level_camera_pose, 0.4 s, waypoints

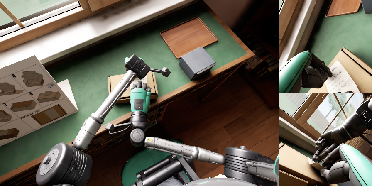R -35 605 257, 4 71 70, 3 -70 71, 0, tips 15 41 123, 21 52 125, 4 52 123, -13 51 121, -28 51 110. L -47 617 324, -22 97 -12, -6 -14 -99, 0, tips 16 -51 121, 24 -46 124, 5 -46 123, -10 -43 56, -22 -42 51. Base. Camera 1476, -4 93 36, 100 5 0
R491651314504571570503430571000t500500500i500500500m500500500r500500500l500500500 L488654331478597488494486401000t500500500i500500500m500500500r500500500l500500500 B500500500

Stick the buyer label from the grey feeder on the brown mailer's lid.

R491651314504571570504430571000t500508498i499494498m500496498 L488655331478597488494487401000t504474484i495513493m499513491l501500500
